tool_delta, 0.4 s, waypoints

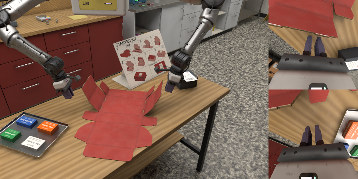R -341 638 957, 26 97 -2, -11 1 -99, 13. L 184 627 1002, -27 96 0, 11 3 99, 13. Base. Camera 740, 0 53 85, 100 0 0

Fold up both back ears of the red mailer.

R500540512499502501500 L490355526496501500500
